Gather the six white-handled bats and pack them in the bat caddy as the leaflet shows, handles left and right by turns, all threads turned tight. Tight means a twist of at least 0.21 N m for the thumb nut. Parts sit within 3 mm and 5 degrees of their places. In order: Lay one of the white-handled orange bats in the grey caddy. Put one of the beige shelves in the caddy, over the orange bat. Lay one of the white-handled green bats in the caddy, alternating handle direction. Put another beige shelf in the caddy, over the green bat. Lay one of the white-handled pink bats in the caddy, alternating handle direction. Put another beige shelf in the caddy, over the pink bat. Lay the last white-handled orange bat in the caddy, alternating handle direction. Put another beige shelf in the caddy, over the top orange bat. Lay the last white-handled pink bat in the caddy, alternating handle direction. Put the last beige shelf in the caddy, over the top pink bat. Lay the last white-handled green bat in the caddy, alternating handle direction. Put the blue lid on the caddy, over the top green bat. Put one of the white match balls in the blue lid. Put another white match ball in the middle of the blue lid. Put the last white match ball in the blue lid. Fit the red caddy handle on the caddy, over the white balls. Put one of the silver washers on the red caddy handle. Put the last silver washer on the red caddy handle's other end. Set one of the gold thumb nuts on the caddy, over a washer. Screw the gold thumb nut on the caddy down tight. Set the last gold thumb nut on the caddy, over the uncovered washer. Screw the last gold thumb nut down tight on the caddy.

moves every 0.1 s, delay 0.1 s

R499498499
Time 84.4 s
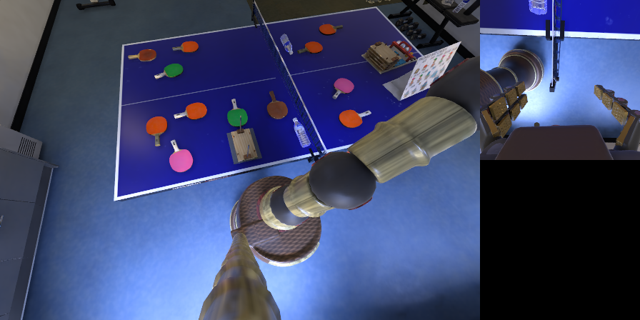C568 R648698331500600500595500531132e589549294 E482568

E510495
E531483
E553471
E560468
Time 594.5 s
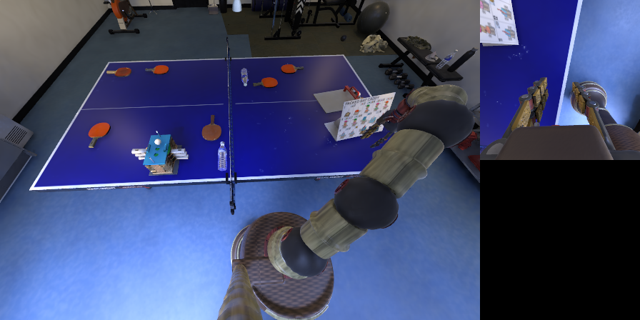C560 R675679380500600500526500403054e606571309 E497560

B506444500
B507443500
B507441500
B507439500
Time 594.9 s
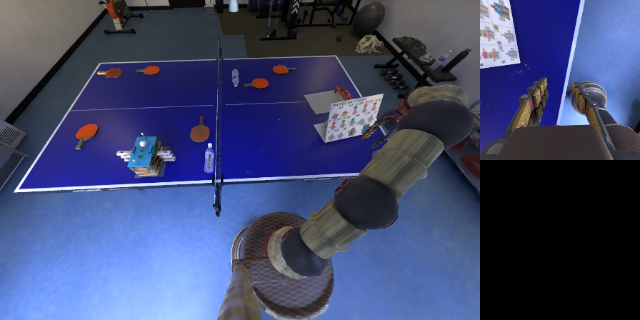C560 R675679380500600500526500403054e606571309 E497560

B507438500
B507437500
B507436500
B507435500
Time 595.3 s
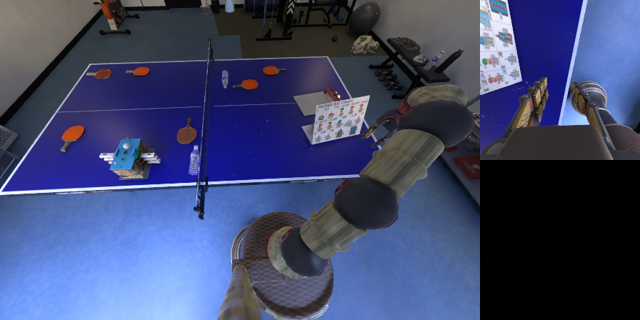C560 R675679380500600500526500403054e605571309 E497560

B508434500
B508434500
B507433500
B507432500
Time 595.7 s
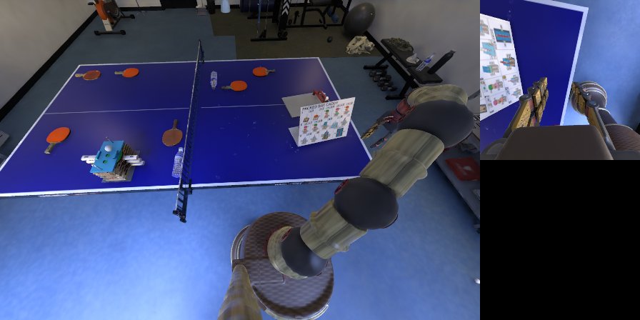C560 R675679380500600500526500403054e605571309 E497560

B508432500
B508432500
B508432500
B508432500
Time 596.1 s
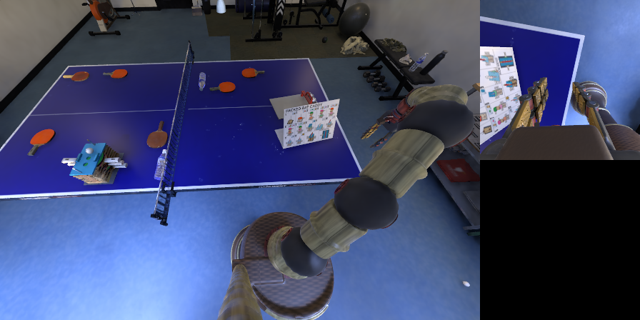C560 R675679380500600500526500403054e605571309 E497560

B508432500
B508432500
B507433500
B507434500
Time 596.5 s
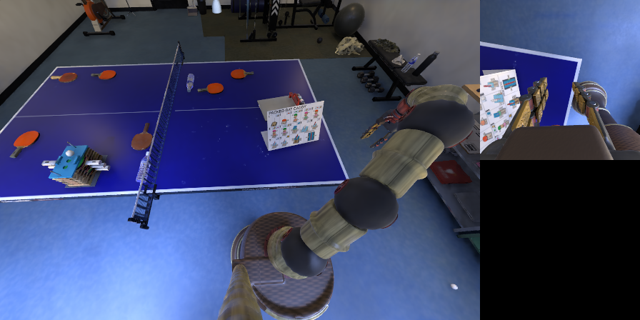C560 R675679380500600500526500403054e605571309 E497560

B508434500
B508435500
B507436501
B507438501
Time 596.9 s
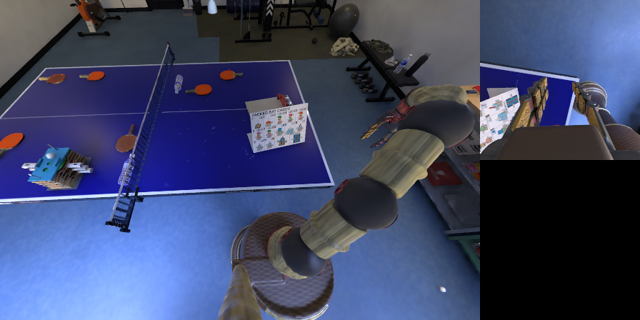C560 R675679380500600500526500403054e605571309 E497560

B507439500
B507440500
B506441500
B506443500
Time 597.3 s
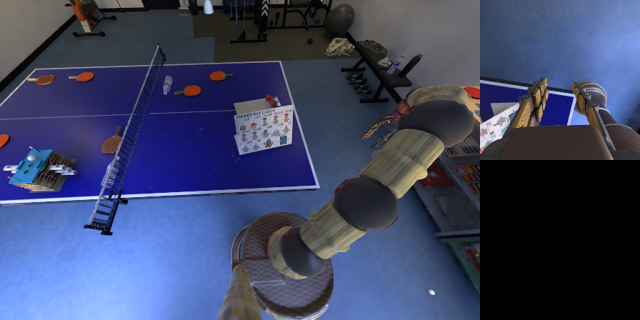C560 R675679380500600500526500403054e605571309 E497560

B506445500
B506447500
B506449500
B506451500
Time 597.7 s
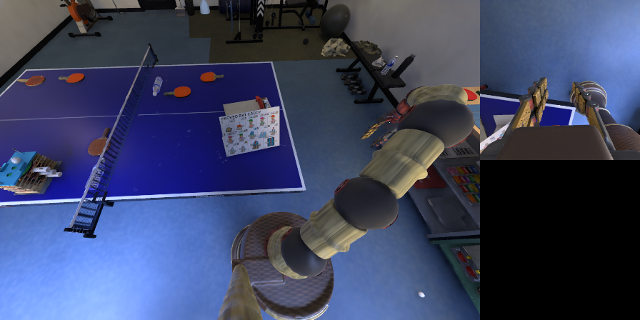C560 R674679380500600500526500403054e605571309 E497560

B505453500
B505455500
B505457500
B505460500
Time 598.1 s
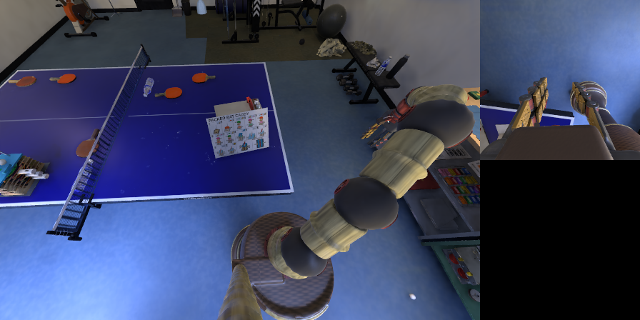C560 R674679380500600500526500403054e605571309 E497560

B504463500
B504465500
B504467500
B503470500
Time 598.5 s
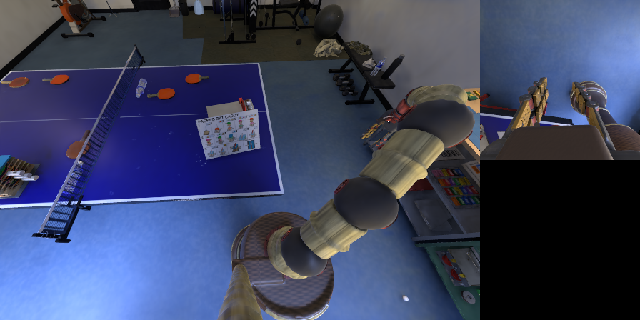C560 R674679380500600500526500403054e605571309 E497560

B503473500
B503476500
B502479500
B502482500
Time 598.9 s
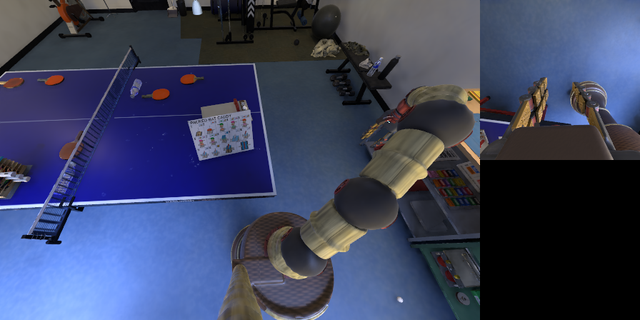C560 R674679380500600500526500403054e605571309 E497560

B502485500
B502488500
B501490500
B500493500
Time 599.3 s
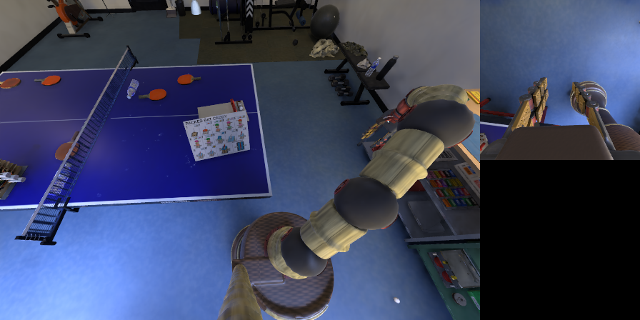C560 R674679380500600500526500403054e605571309 E497560

hold
hold
hold
hold
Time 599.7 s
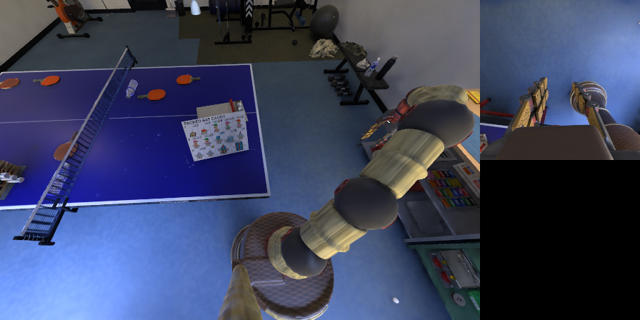C560 R674679380500600500526500403054e605571309 E497560

hold
hold
hold
hold
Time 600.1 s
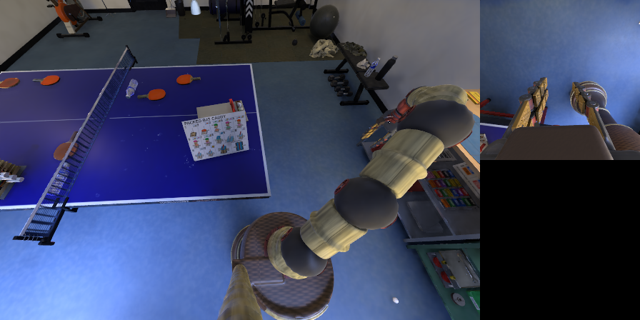C560 R675679380500600500526500403054e605571309 E497560

hold
B500497500
B499487501
B499478501
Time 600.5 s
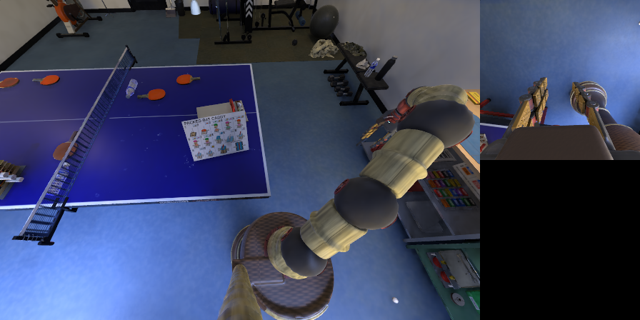C560 R675678380500600500526500403054e606571309 E497560

B499475501
B499481501
B500491502
B501495505
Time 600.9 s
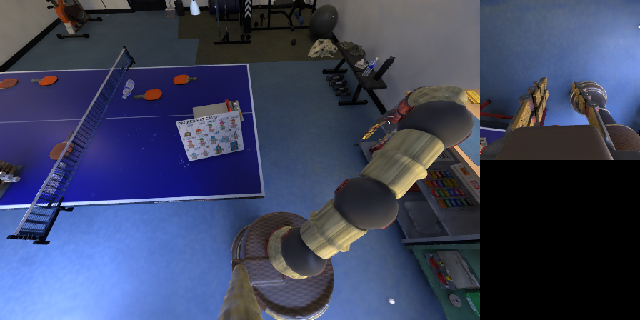C560 R674680380499600500526500403054e603572309 E497560

B502491511
B504485518
B507479525
B509473532
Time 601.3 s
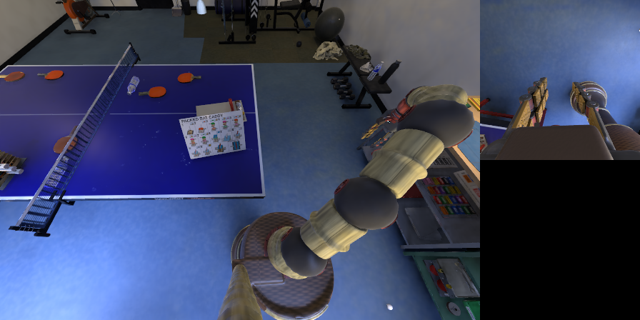C560 R676678380500600500526500403054e607571309 E497560

B510467538
B511463544
B513458550
B515454555
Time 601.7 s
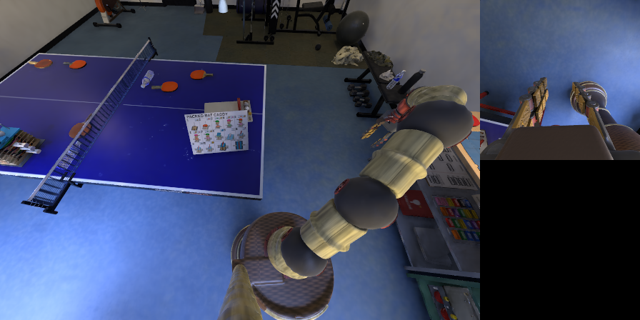C560 R675679380500600500526500403054e605572308 E497560

B517449560
B519445565
B520442570
B521439573
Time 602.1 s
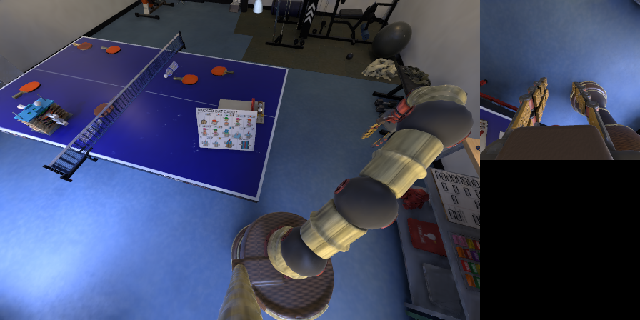C560 R675679381500600500526500403054e604572307 E497560

B522436576
B523434579
B524433581
B525431582
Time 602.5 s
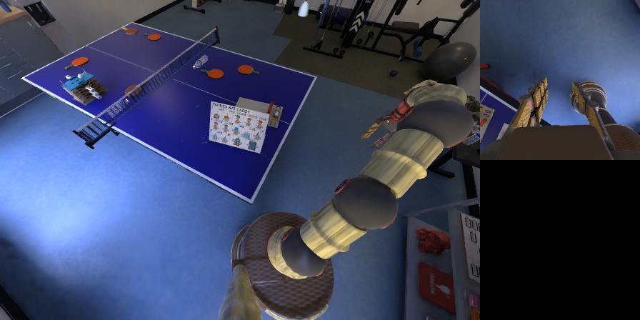C560 R675679380500600500526500403054e604571307 E497560

B525430583
B525430584
B525430584
B525431583
